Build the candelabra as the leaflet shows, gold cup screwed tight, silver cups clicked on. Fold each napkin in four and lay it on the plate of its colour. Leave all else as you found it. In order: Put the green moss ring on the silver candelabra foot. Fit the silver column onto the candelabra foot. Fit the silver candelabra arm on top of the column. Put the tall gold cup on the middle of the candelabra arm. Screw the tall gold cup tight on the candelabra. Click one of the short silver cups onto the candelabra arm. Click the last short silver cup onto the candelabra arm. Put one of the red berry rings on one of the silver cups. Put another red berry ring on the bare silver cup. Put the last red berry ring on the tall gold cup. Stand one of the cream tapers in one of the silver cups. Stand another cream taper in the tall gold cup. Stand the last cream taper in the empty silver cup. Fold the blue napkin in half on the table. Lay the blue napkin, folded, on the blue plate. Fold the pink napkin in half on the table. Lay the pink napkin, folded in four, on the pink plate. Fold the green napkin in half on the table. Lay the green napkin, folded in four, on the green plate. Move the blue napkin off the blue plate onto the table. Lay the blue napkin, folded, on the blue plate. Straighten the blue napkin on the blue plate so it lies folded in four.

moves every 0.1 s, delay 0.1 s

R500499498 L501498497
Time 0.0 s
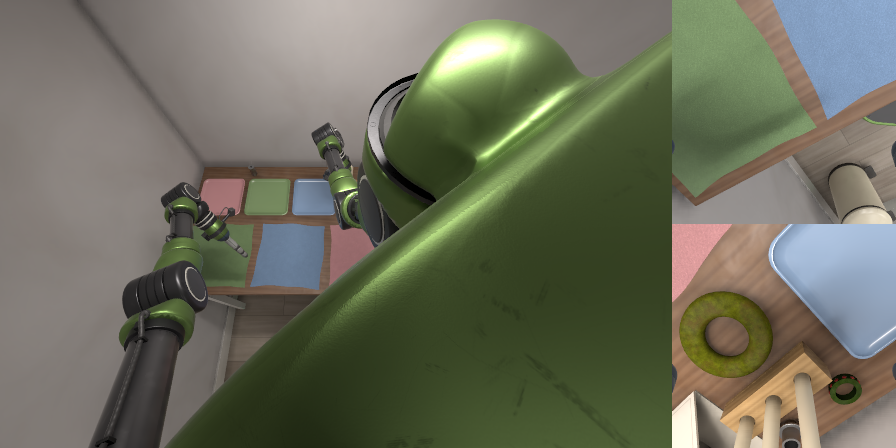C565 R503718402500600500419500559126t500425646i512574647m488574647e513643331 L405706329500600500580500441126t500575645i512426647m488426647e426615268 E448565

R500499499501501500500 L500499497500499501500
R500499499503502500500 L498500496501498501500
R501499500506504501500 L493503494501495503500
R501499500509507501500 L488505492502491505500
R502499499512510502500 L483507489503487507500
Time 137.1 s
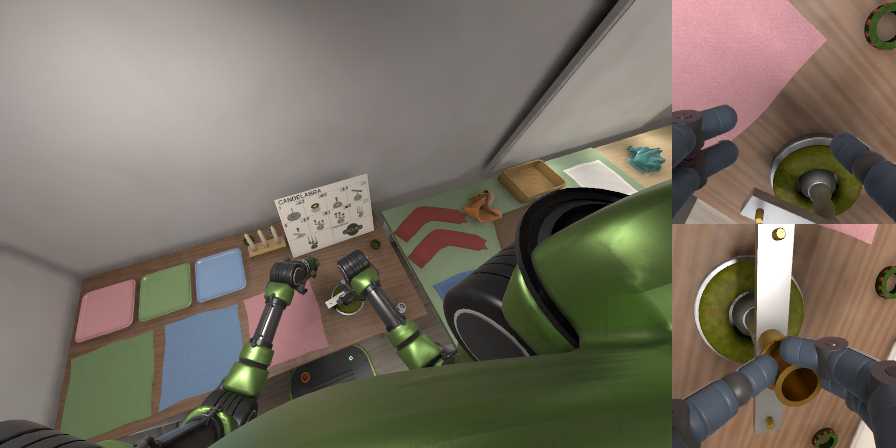C558 R513723321480595522435470570012t500488643i512507643m488527648e561654249 L474726330500600500552500585055t500537645i512464646m488465646e447656231 E480558

Rt500496500i500503500m500501499
Rt500495501i500504501m500501499
Rt500489501i500513502m500503498
Rt500484502i500519503m500506498
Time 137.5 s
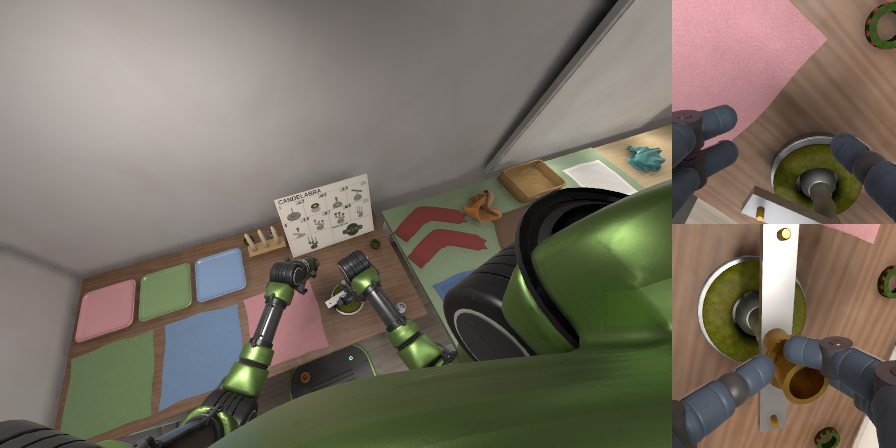C558 R513723320480595522435470570018t500486643i512509643m488533649e561654249 L474726330500600500552500585055t500537645i512464646m488465646e447656231 E480558

Rt500485502i500518503m500505498
Ri500513502
Ri500507501m500498499
Rt500498500m500495500
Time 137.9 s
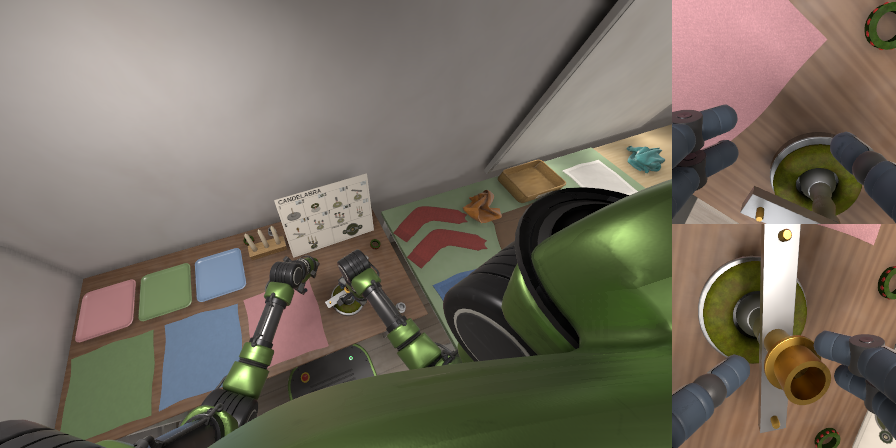C558 R513723320480595522435470570044t500471645i512526646m488538647e561654249 L474726330500600500552500585055t500537645i512464646m488465646e447656232 E480558

Rm500494500
R501500500t500499500i500501500
R501500502m500497500
R502499503i500501500
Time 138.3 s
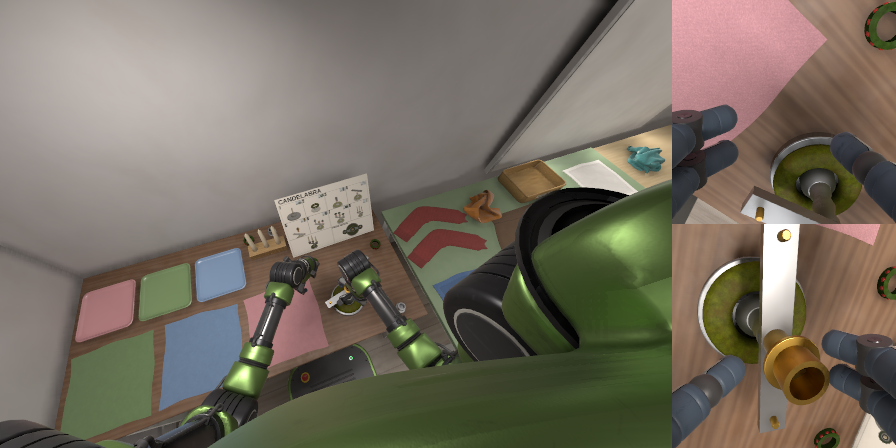C558 R513723321479595522435470570048t500468645i512531646m488534646e561654249 L474726330500600500552500585055t500537645i512464646m488465646e447656232 E480558

R502499504m500497500
R502499504m500498500
R502499504m500499500
R502499504
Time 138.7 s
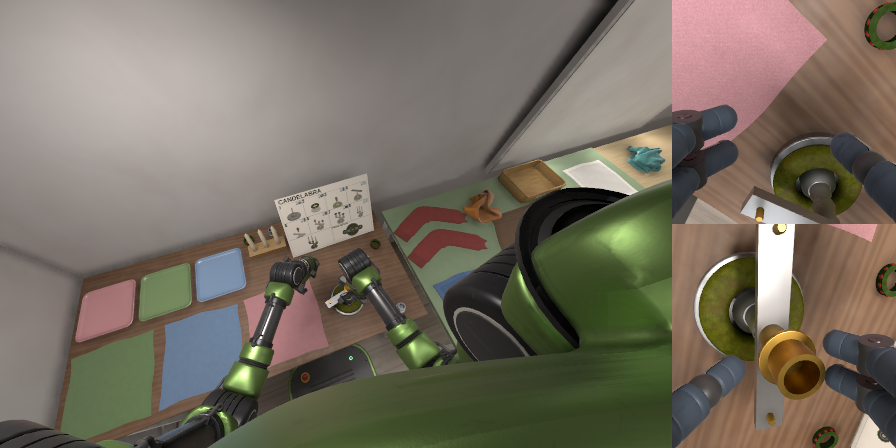C558 R513723322479595522435470570047t500468645i512531646m488532647e560654250 L474726330500600500552500585055t500537645i512464646m488465646e447656232 E480558

hold
R501500501
R500500500
hold
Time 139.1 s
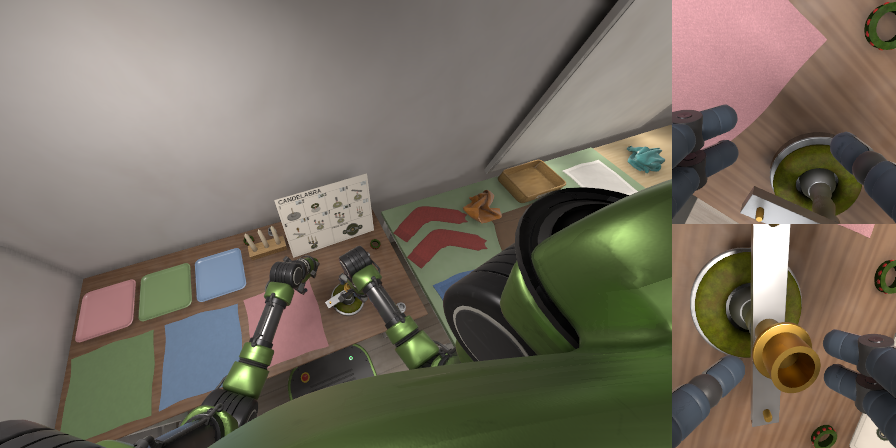C558 R514723323479595522435470570047t500468645i512531646m488531647e559654250 L474726330500600500552500585055t500537645i512464646m488465646e447656232 E480558

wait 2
R500499499501502500500
R500499499501504500500
R499499498500509500500
R499499498500514500500
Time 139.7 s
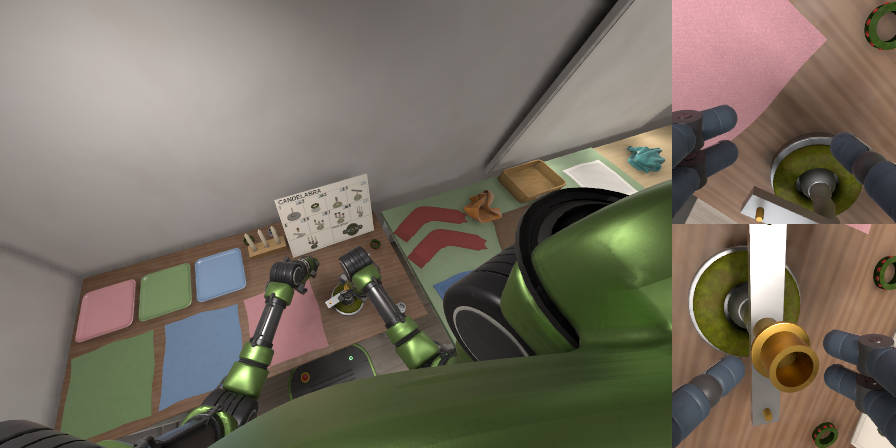C558 R514723324480595523437469572047t500468645i512531646m488531647e559654250 L474726330500600500552500585055t500537645i512464646m488465646e447656232 E480558

R499500498500518500500
R499500499500521500500
R498500499500523501500
R498499499500524501500
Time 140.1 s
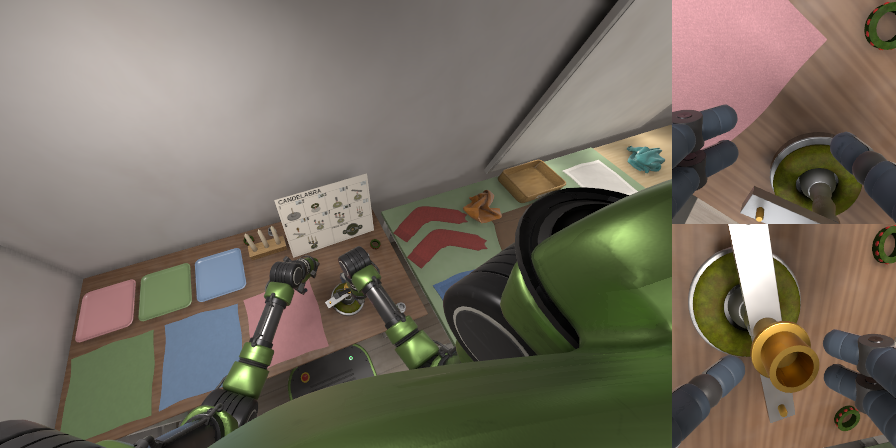C558 R514723323485595527453470583047t500468645i512531646m488531647e559654251 L474726330500600500552500585055t500537645i512464646m488465646e447656232 E480558

R498499498500524500500
R498499498500524500500
R498499499500524500500
R498499499499524500500
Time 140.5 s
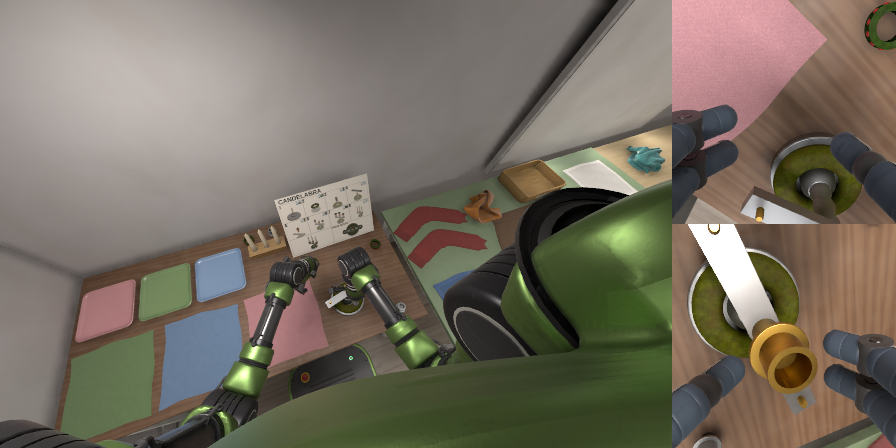C558 R513723323493595530477469592047t500468645i512531646m488531647e559654251 L474726330500600500552500585055t500537645i512464646m488465646e447656232 E480558

R498500499498524500500
R499500499496524500500
R499500500495524501500
R499500500494523501500
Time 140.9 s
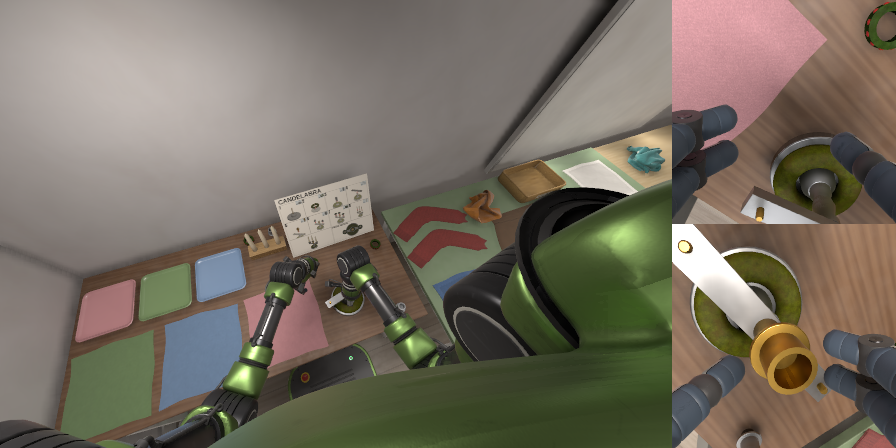C558 R513723324501596528503472596047t500468645i512531646m488531647e558654252 L474726330500600500552500585055t500537645i512464646m488465646e447656232 E480558

R499500500493523502500
R499500500493522502500
R499500500492523503500
R499500500492522503500
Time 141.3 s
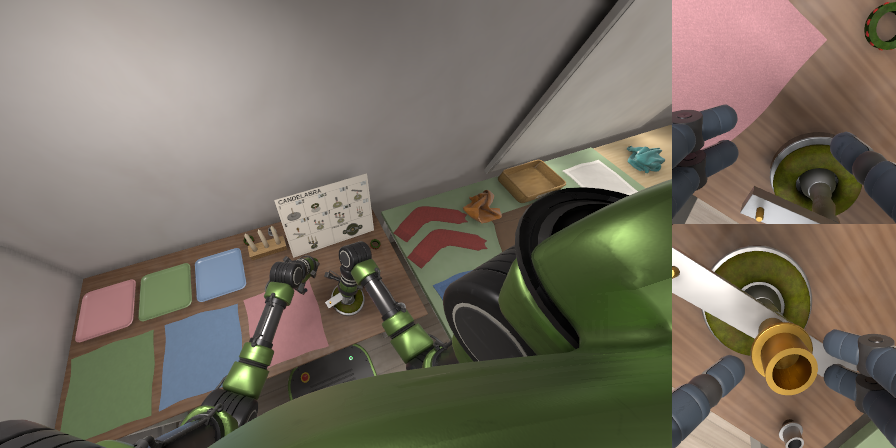C558 R512723324506598520529480594047t500468645i512531646m488531647e556655254 L474726330500600500552500585055t500537645i512464646m488465646e447656232 E480558

R500501500492522504500
R500501501492522504500
R500500501493521505500
R500500501494518505500
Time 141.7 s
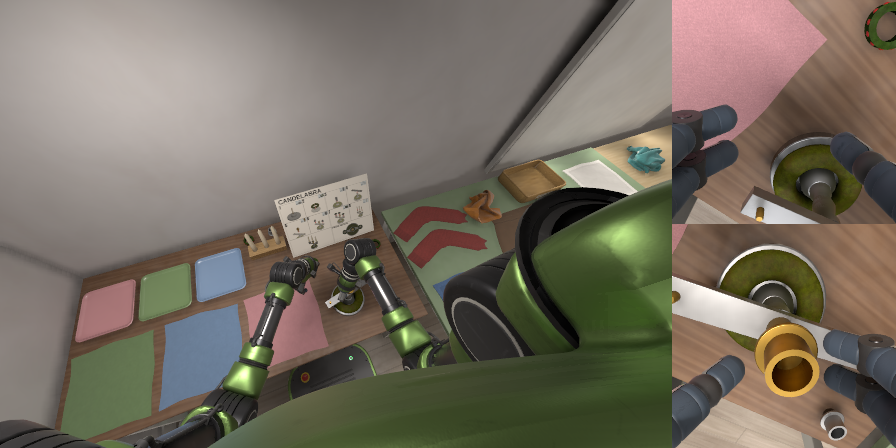C558 R512724324506599509552490585047t500468645i512531646m488531647e554655256 L474726330500600500552500585055t500537645i512464646m488465646e447656232 E480558

R501500500496514504500
R500500500497509503500
R500500499498505501500
hold
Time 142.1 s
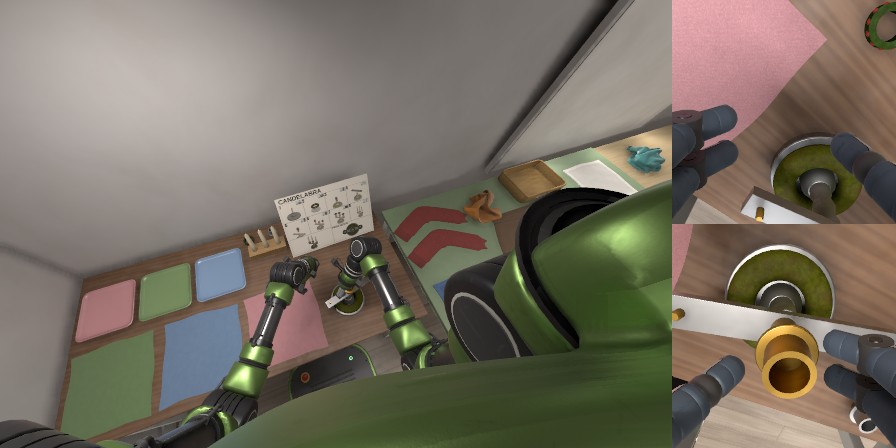C558 R512724324502600503565496576047t500468645i512531646m488531647e553655256 L474726330500600500552500585055t500537645i512464646m488465646e447656231 E480558

R500499499500501500500
hold
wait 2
Rt500505500i500496500m500495500
R500500499
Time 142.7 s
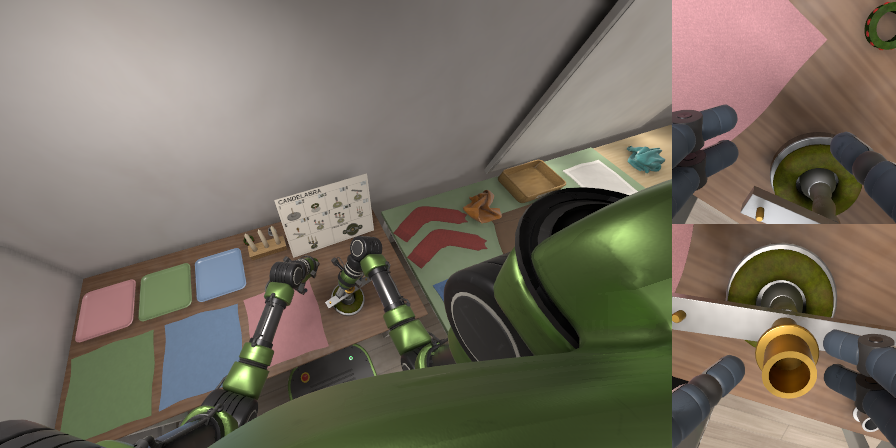C558 R512724324502600502566497575047t500468645i512531646m488531647e553655256 L474726330500600500552500585055t500537645i512464646m488465646e447656232 E480558

Ri500496500m500495500
Rt500505500i500496500m500495500
Rt500505500i500496500m500495500
Ri500496500m500495500
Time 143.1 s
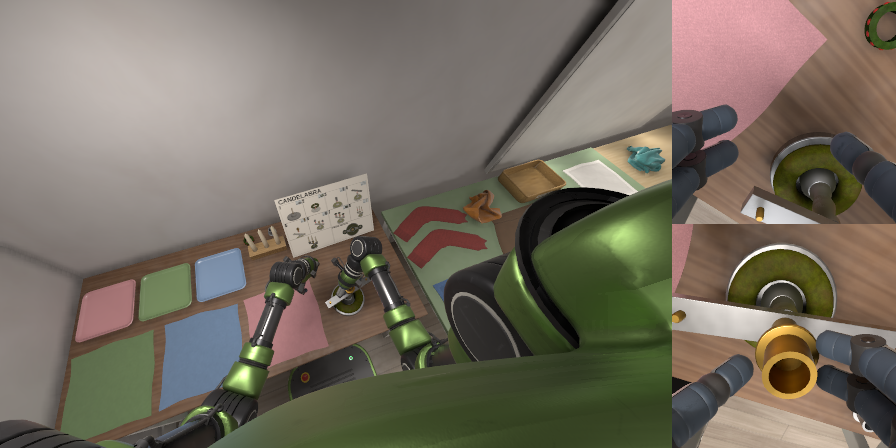C558 R512724324502600502566497575035t500474645i512527646m488525646e553655256 L474726330500600500552500585055t500537645i512464646m488465646e447656231 E480558

Rt500504500i500496500m500495500
Rt500504500i500496500m500495500
Rt500504500i500496500m500495500
Rt500504500i500496500m500501500
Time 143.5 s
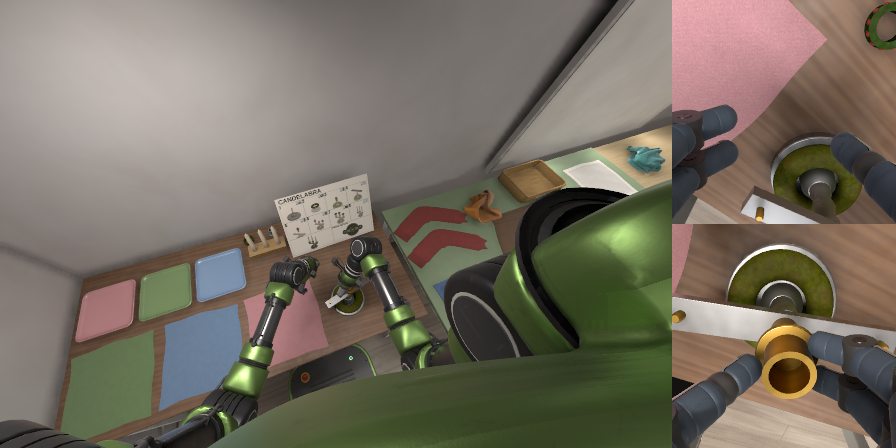C558 R512724324502600502566497575026t500479645i512522646m488521647e553655256 L474726330500600500552500585055t500537645i512464646m488465646e447656231 E480558

Rt500504500i500496500m500501499
Rt500501500i500501500m500498499
Rt500512495i500492497m500488496
Rt500523489i500482493m500480493
R500500499t500527486i500478491m500477491
R500501499
R500502499i500479492m500477491
R500503499t500526487
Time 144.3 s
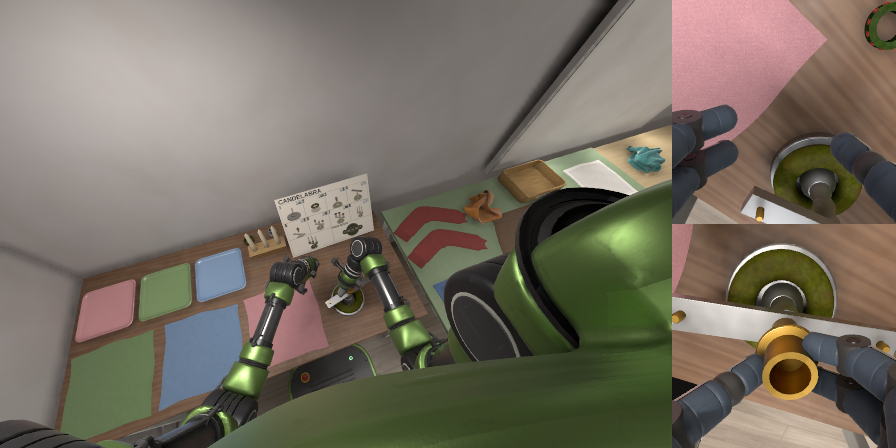C558 R512724324502600503566497575019t500483644i512519646m488519646e553655256 L474726330500600500552500585055t500537645i512464646m488465646e447656232 E480558

R500503499500501500500t500528485i500477490m500475490
R500503499500502500500t500529484i500476490m500474489
R500503499500504500500
R500503499500507500500t500528485
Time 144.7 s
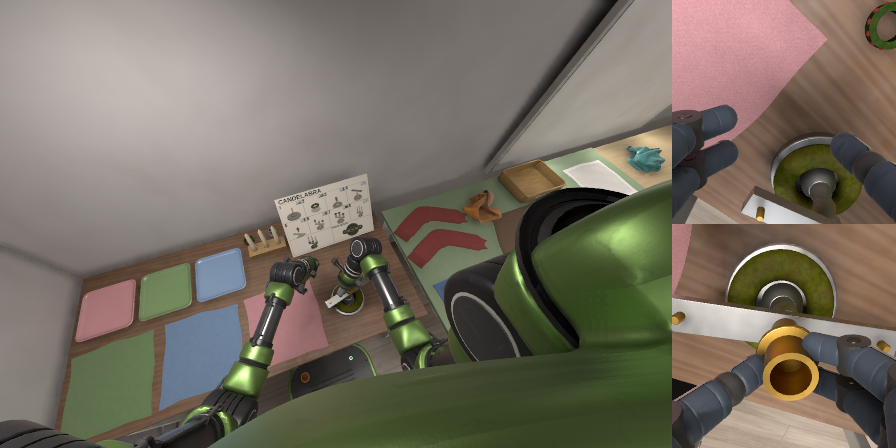C558 R512724324503600503567496574019t500483644i512519645m488519646e553655256 L474726330500600500552500585055t500537645i512464646m488465646e447656232 E480558

R500503500500510500500
R500503500500513500500
R500503500500515501500
R500503500500516501500
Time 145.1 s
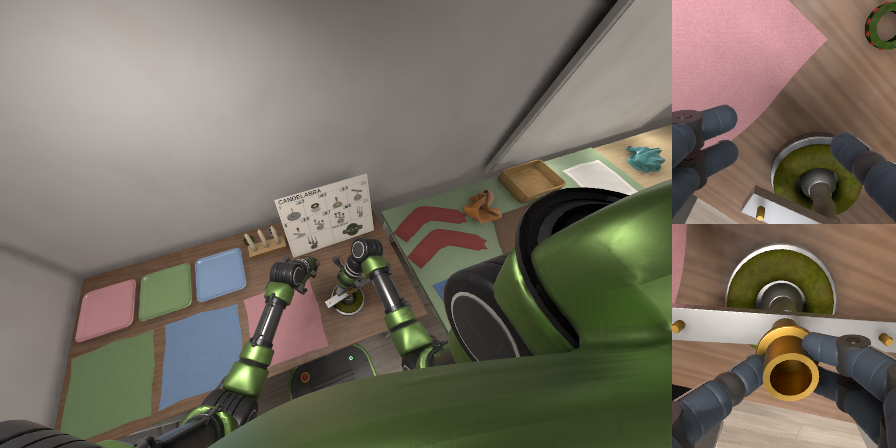C558 R512724324503600503573496568019t500483644i512519645m488519646e553655255 L474726330500600500552500585055t500537645i512464646m488465646e447656232 E480558

R500503500500517500500
R500503499500517500500
R500503499500517500500
R500503499500515501500
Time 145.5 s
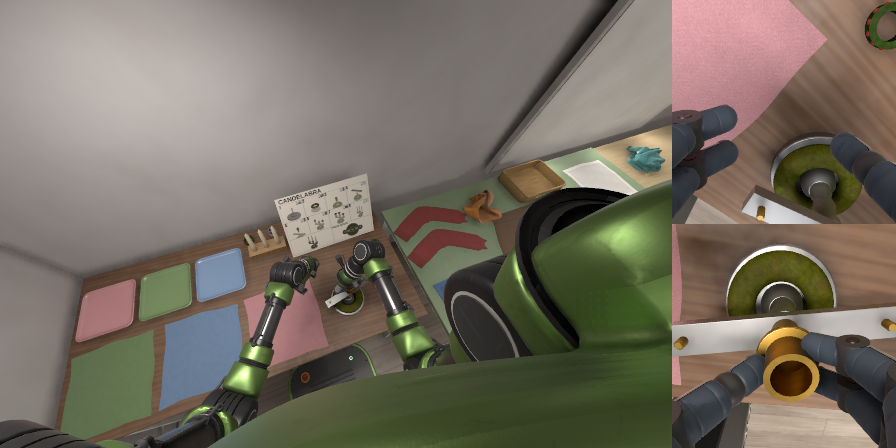C558 R512724325503600502584496554019t500483644i512518645m488520646e554655253 L474726330500600500552500585055t500537645i512464646m488465646e447656232 E480558

R500503499500513501500
R501503499500510500500
R501503499499508500500
Ri500479491m500471488
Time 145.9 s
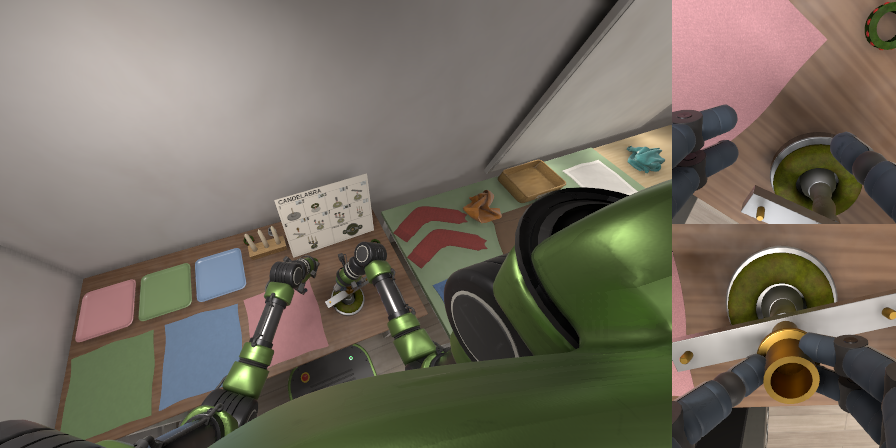C558 R512724325503600502590496543019t500483644i512517645m488521646e555654251 L474726330500600500552500585055t500537645i512464646m488465646e447656232 E480558

hold
hold
hold
R501502497500502500500
R501502497500503500500
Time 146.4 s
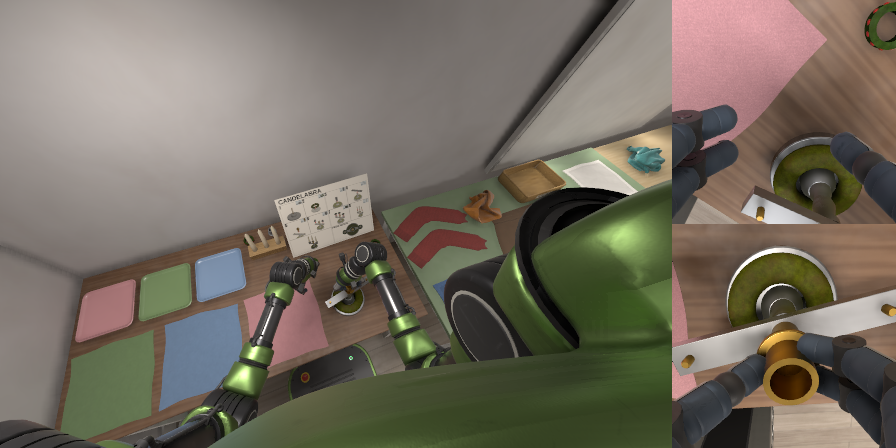C558 R512724325503600502591496541018t500483644i512516645m488521646e555654251 L474726330500600500552500585055t500537645i512464646m488465646e447656232 E480558

R501502497500506500500
R501502497500509501500
R501503497500512501500
R501503497499514501500
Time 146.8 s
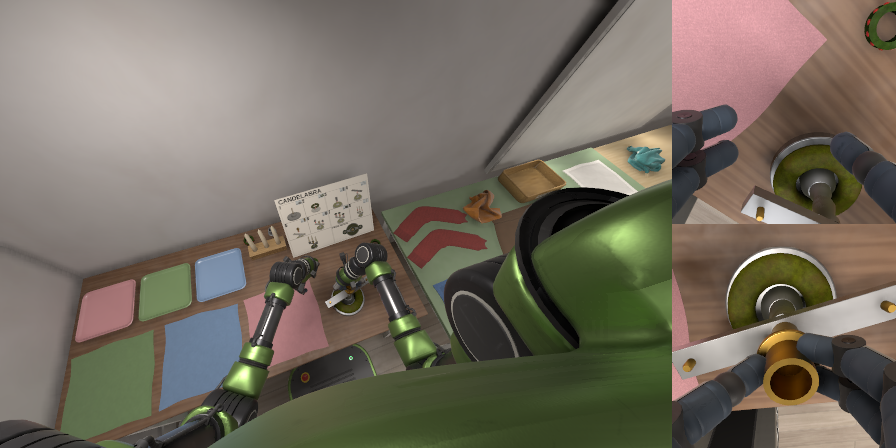C558 R512724325504600502593496536018t500483644i512516645m488521646e555654250 L474726330500600500552500585055t500537645i512464646m488465646e447656231 E480558

R500502497499515500500i500482492m500470486
R500502497499514500500
R500502497500511500500
R501502496500508500500
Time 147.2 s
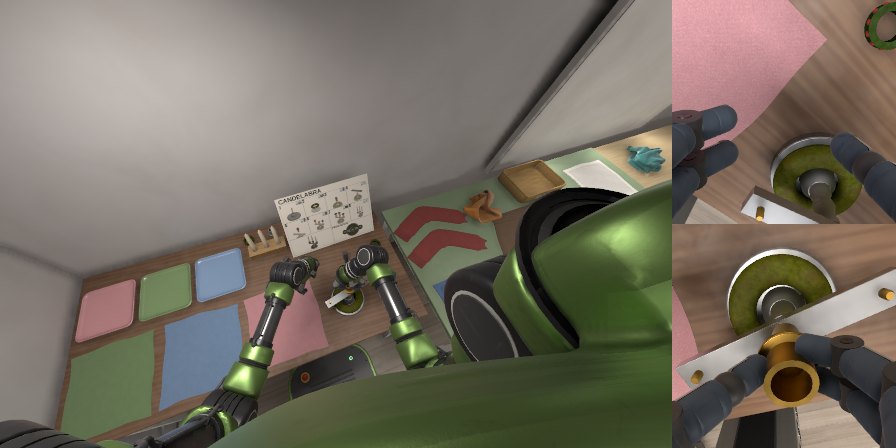C558 R512724325504600501597496522018t500483644i512515644m488521646e555654248 L474726330500600500552500585055t500537645i512464646m488465646e447656231 E480558

hold
hold
hold
hold
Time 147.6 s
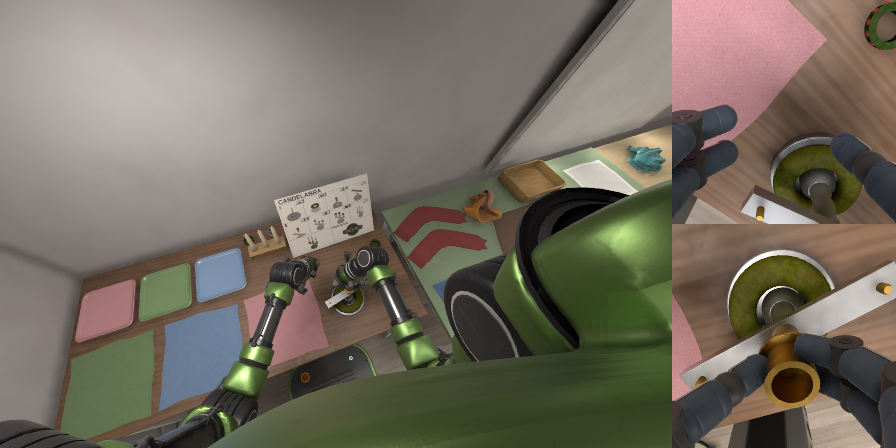C558 R512725325504600501599496517018t500483644i512515644m488522646e556654247 L474726330500600500552500585055t500537645i512464646m488465646e447656231 E480558

R501501496t500514494i500492497m500483494
R501500496t500501500i500500501m500499500
R501498496499500500500t500499500i500502500m500501500
R501498496t500498500i500503500m500502500
R501498496t500497500i500504500m500503500
Rt500491500i500510500m500507499
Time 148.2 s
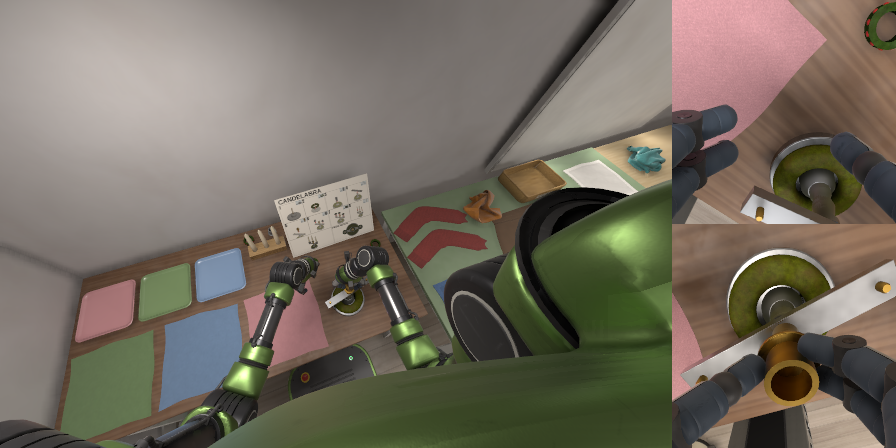C558 R512724325504600501598496517024t500480644i512518645m488524647e556654247 L474726330500600500552500585055t500537645i512464646m488465646e447656231 E480558

Rt500485501i500516501m500509500
Rt500487501i500516501m500507500
Rt500493501i500509501
Ri500502500
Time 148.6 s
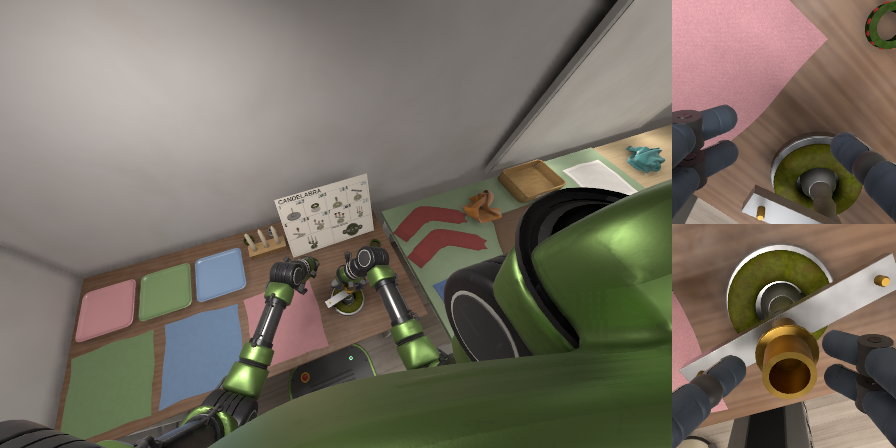C558 R512724325504600500599496517048t500467645i512533646m488532647e556654248 L474726330500600500552500585055t500537645i512464646m488465646e447656232 E480558

Ri500499500
hold
hold
R500495499
R500490499
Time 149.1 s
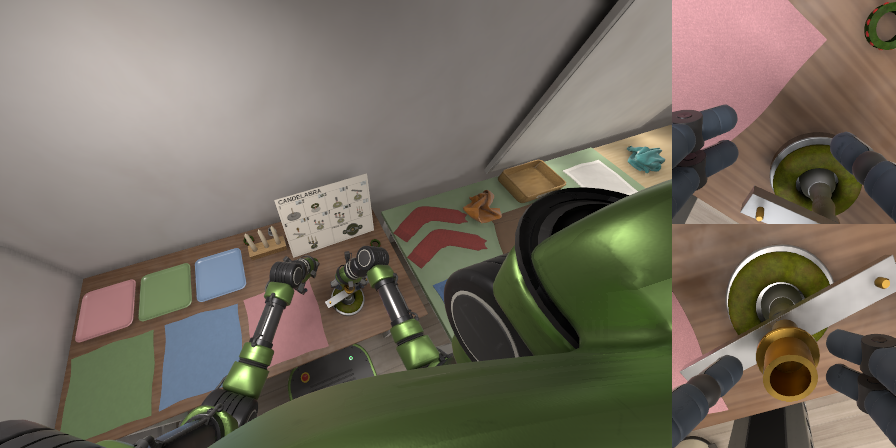C558 R512724325504600500599496517050t500466646i512533646m488533647e556654247 L474726330500600500552500585055t500537645i512464646m488465646e447656232 E480558

R500481499
R502474500500501500500t500499500
R510474505500505500500
R519480510500509500500
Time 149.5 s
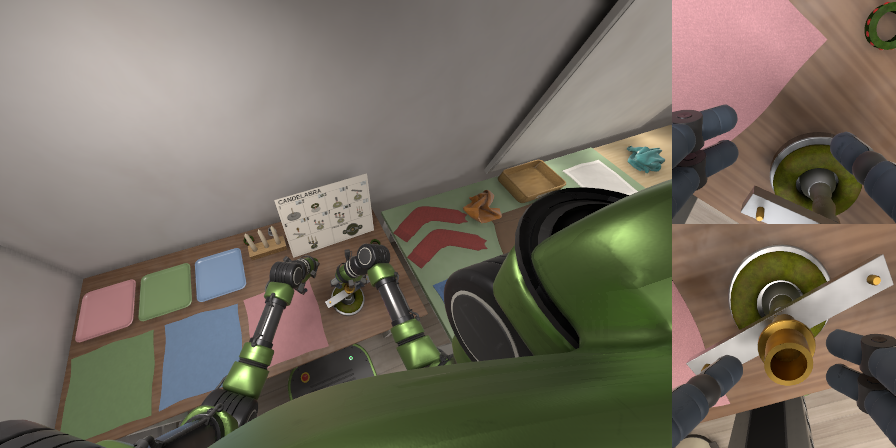C558 R512720325504600500599496517050t500466646i512533646m488533647e556654247 L474726330500600500552500585055t500537645i512464646m488465646e447656232 E480558

R530490516501514500500
R537497520501518500500
R542503521501521500500
R545506520500522500500
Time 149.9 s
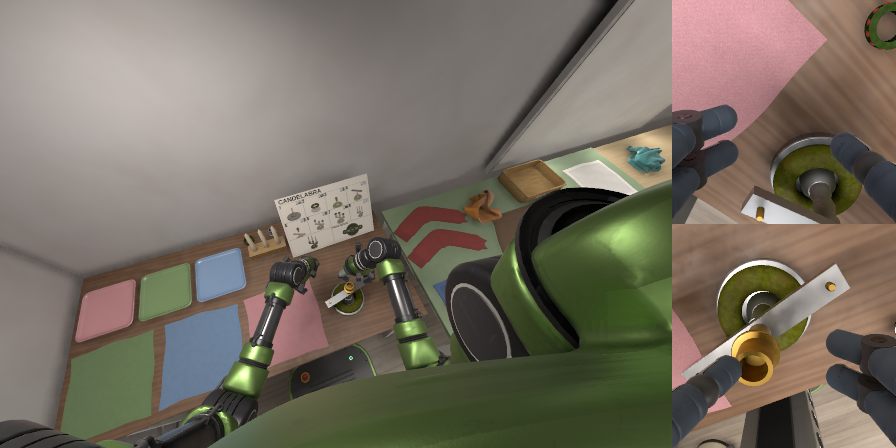C558 R520714330503600500600497503050t500466645i512533646m488533647e553653246 L474726330500600500552500585055t500537645i512464646m488465646e447656232 E480558

R547510516500521500500
R548514510500521499500
R550520501501519499500
R551525493501518499500
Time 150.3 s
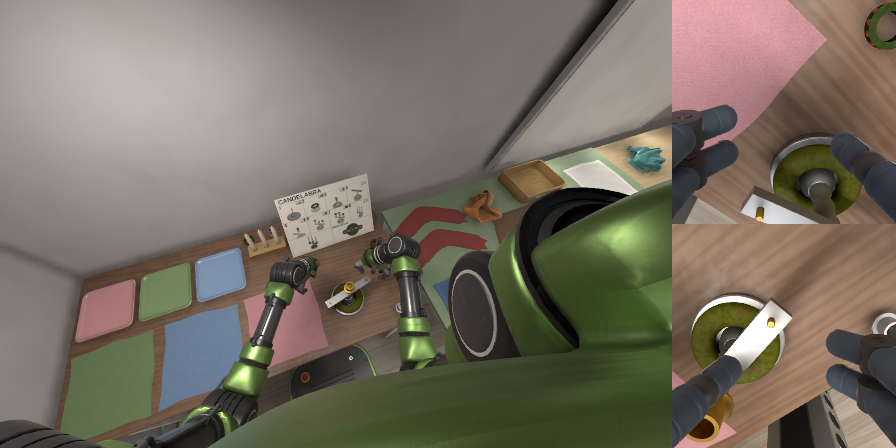C558 R535717336502600499598497479050t500466645i512533646m488533647e548654247 L474726330500600500552500585055t500537645i512464646m488465646e447656232 E480558

R551530486500517499500
R549533482500517499500
R544536477500516499500
R539539472500515499500
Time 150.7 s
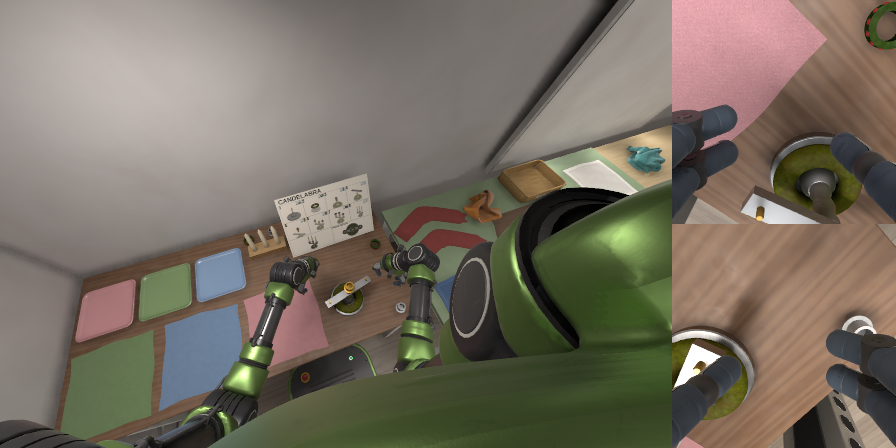C558 R551726334502600499591498460050t500466645i512533646m488533647e543653246 L474726330500600500552500585055t500537645i512464646m488465646e447656232 E480558

R531541467500514499500
R524541464500513499500
R517538465500511499500
R513532470500509499500
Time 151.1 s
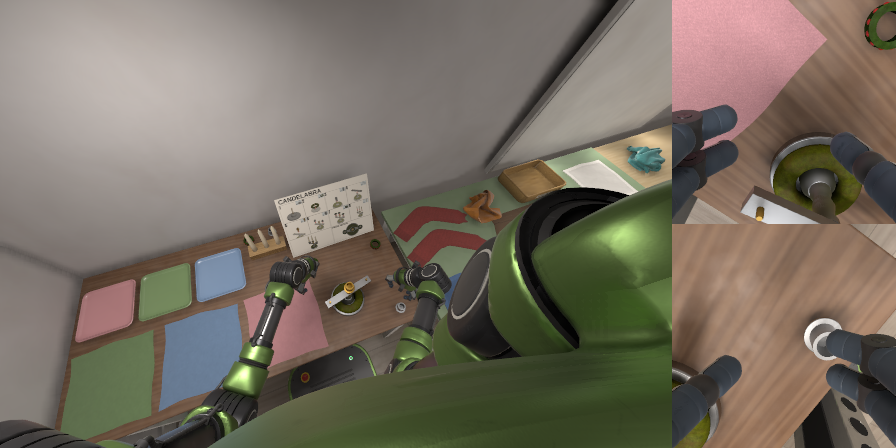C558 R562738326502600498584498447050t500466645i512533646m488533647e537653246 L473726330500600500552500585055t500537645i512464646m488465646e447656232 E480558

R509523477500507499500
R506516484500505499500
hold
hold
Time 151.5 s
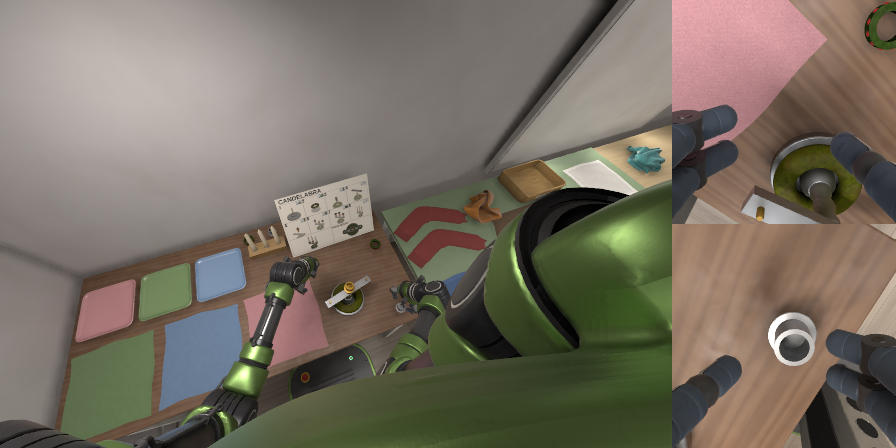C558 R567748317502600498578497438050t500466645i512533646m488533647e533652246 L474726330500600500552500585055t500537645i512464646m488465646e447656232 E480558

hold
hold
R500502499
R500505499
R500510499
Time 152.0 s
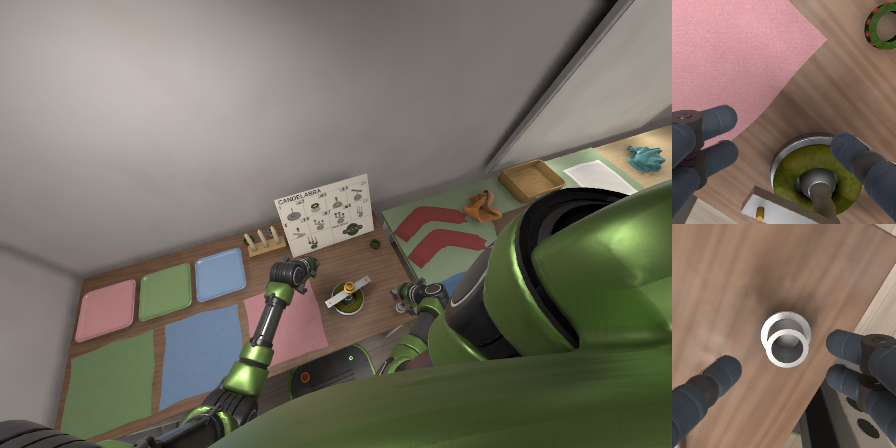C558 R567749316503600498578497437050t500466645i512533646m488533647e532652246 L474726330500600500552500585055t500537645i512464646m488465646e447656232 E480558

R500515499
R500518498
R500518498
R500515499
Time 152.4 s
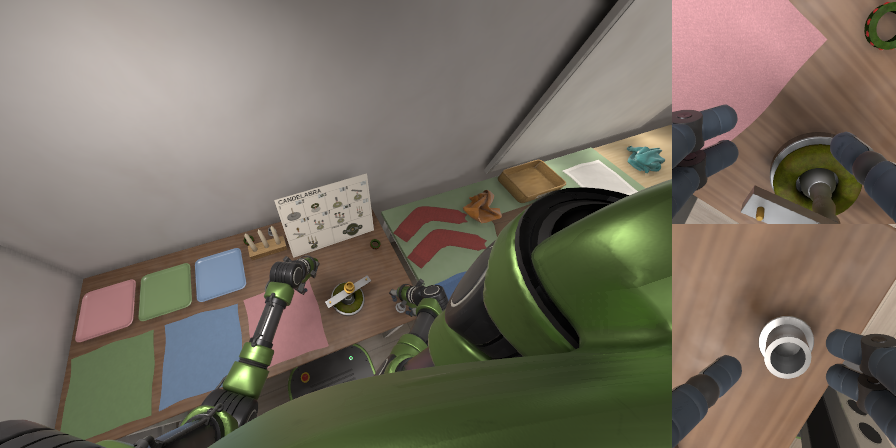C558 R567754316503600498578497437050t500466645i512533646m488533647e534653248 L474726330500600500552500585055t500537645i512464646m488465646e447656232 E480558

R500511499
hold
hold
hold
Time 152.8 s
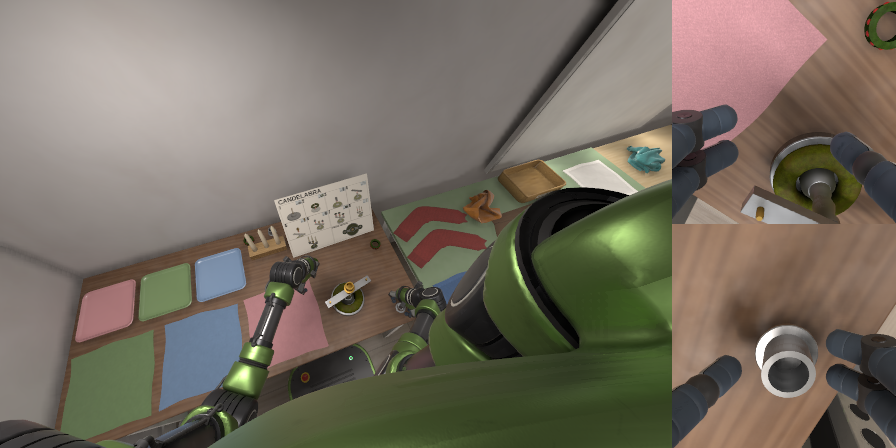C558 R567758316503600498577497437050t500466645i512533646m488533647e535653250 L473726330500600500552500585055t500537645i512464646m488465646e447656232 E480558

hold
Rt500505500i500496500m500495500
hold
Rt500505500i500496500m500495500
Rt500505500i500496500m500495500
Rt500505500i500496500m500495500
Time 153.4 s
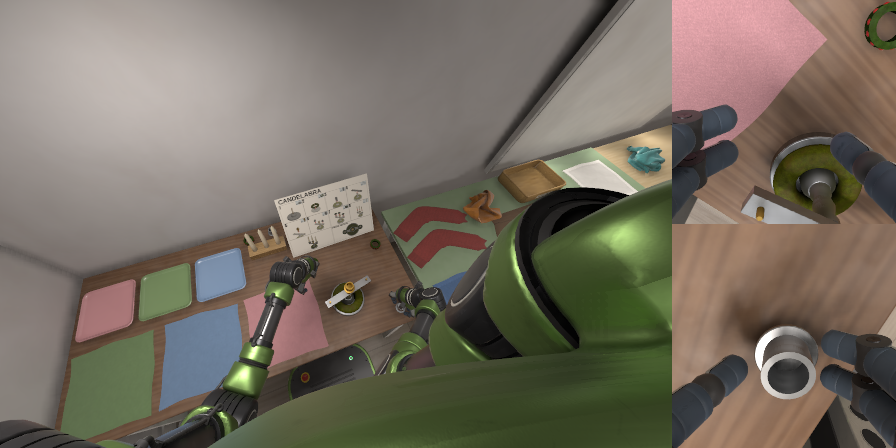C558 R567758316503600498578497437042t500470646i512530646m488529647e535653250 L474726330500600500552500585055t500537645i512464646m488465646e447656232 E480558

Rt500505500i500496500m500495500
R500500499t500505500i500496500m500495500
Rt500505500i500496500m500495500
Rt500505500i500496500m500495500
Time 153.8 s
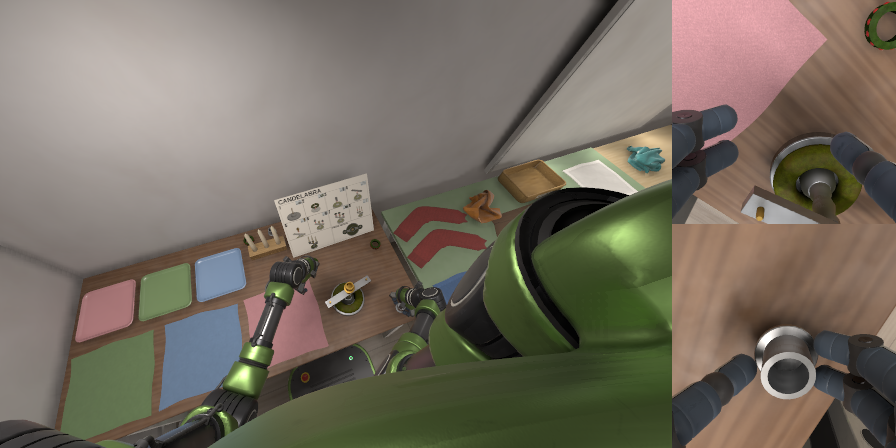C558 R567758316503600498578497437033t500475646i512526646m488524647e535653250 L474726330500600500552500585055t500537645i512464646m488465646e447656232 E480558

Rt500505500i500496500m500495500
Rt500505500i500496501m500499500
Rt500500499i500496501
Rt500499499i500496500
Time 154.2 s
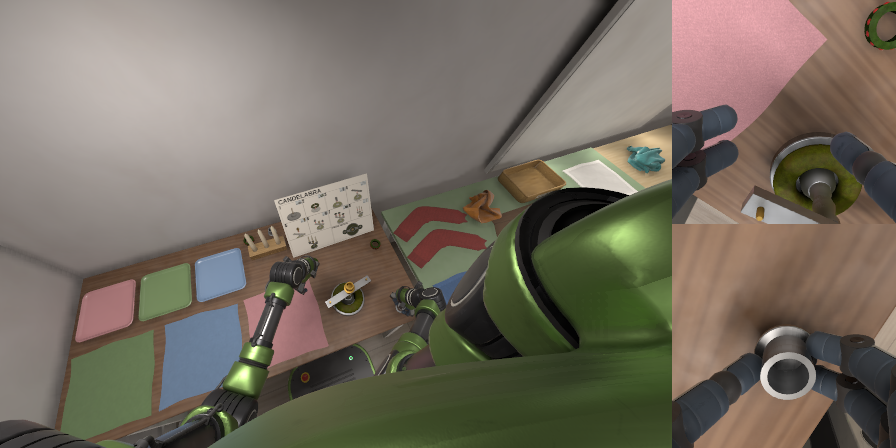C558 R567758316503600498578497437024t500480646i512521646m488520647e535653250 L474726330500600500552500585055t500537645i512464646m488465646e447656232 E480558

Rt500506498m500495498
Rt500515495i500492496m500489496
Rt500521492i500488495m500484495
Ri500487495
